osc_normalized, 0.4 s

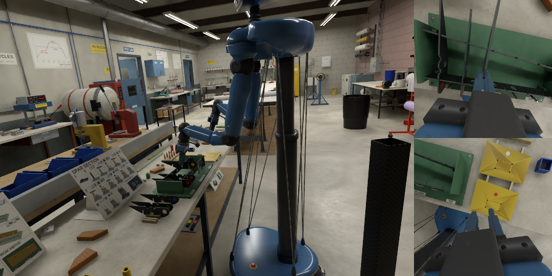R 423 -350 1002, 31 15 -94, 43 -90 0, 26. L 507 71 916, 21 1 -98, 0 -100 -1, 4. Base. Camera -81 1411 1434, 28 -93 -25, -96 -27 -9

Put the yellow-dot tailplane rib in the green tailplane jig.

[0.000, 0.000, 0.000, 0.000, 0.000, 0.000, 0.45, -0.008, -0.086, -0.008, 0.000, 0.000, 0.000, 1.00, 0.000, 0.000, 0.000]
